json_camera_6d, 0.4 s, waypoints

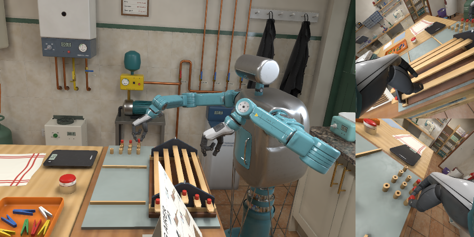R -204 110 1556, -5 99 14, -100 -3 -9, 0, tips 13 37 123, 17 59 124, 6 44 70. L 124 132 1134, -10 88 47, 97 -2 24, 12, tips 15 -28 125, 15 -66 126, 7 -44 74. Base. Camera 1516, 6 -95 -31
{"right": {"position": [-0.204, 0.110, 1.556], "rotation": [0.087, 0.145, -0.986, -0.995, -0.032, -0.093], "gripper": 0.000, "thumb": [0.013, 0.037, 0.123], "index": [0.017, 0.059, 0.124], "middle": [0.006, 0.044, 0.070]}, "left": {"position": [0.124, 0.132, 1.134], "rotation": [-0.220, -0.475, 0.852, 0.971, -0.020, 0.240], "gripper": 0.012, "thumb": [0.015, -0.028, 0.125], "index": [0.015, -0.066, 0.126], "middle": [0.007, -0.044, 0.074]}, "base": [0.000, 0.000, 0.000]}

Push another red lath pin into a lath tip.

{"right": {"position": [-0.164, 0.071, 1.524], "rotation": [0.087, 0.146, -0.985, -0.995, -0.031, -0.092], "gripper": 0.000, "thumb": [0.018, 0.049, 0.119], "index": [0.018, 0.045, 0.119], "middle": [0.006, 0.044, 0.065]}, "left": {"position": [0.124, 0.132, 1.134], "rotation": [-0.220, -0.475, 0.852, 0.971, -0.020, 0.240], "gripper": 0.013, "thumb": [0.015, -0.027, 0.125], "index": [0.015, -0.067, 0.126], "middle": [0.007, -0.044, 0.074]}, "base": [0.000, 0.000, 0.000]}
